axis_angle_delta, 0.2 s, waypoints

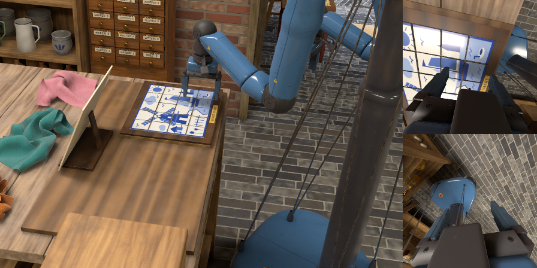R 220 -230 61, 0 0 -100, 0 -100 0, 94. L 414 163 70, 1 -1 -100, -89 -45 0, 94. Base. Camera -465 1496 983, 45 -70 -56, -82 -57 5

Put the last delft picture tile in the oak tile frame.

left position: -6.0 0.2 0.2; rotation: 0.00 0.01 1.00 0.5
base: 0.0 0.0 0.0
